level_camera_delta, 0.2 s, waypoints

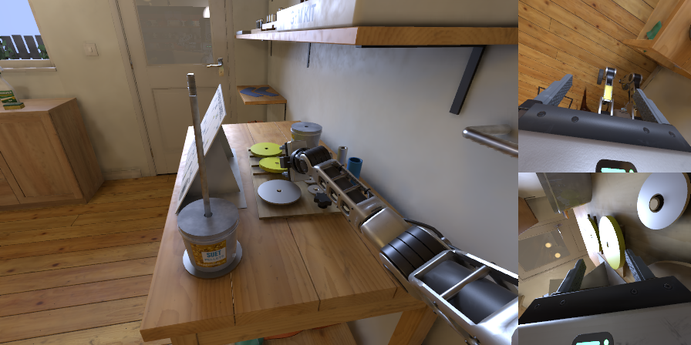R 83 348 708, -25 43 87, 12 91 -41, 72. L -305 198 89, 0 100 0, 92 0 40, 110. Base. Camera 418, 0 48 88, 100 0 0

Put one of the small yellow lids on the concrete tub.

R497511509500500500500 L500500500 B500500500
